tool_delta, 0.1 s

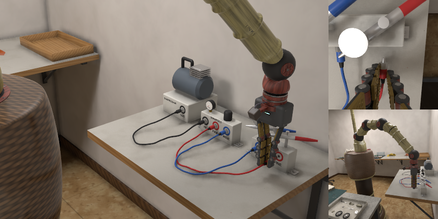R 290 629 1030, 0 100 0, 67 0 -74, 11. Base. Camera 686, 0 42 91, 100 0 0

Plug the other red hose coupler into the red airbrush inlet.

R506501500500500497489 B500500500
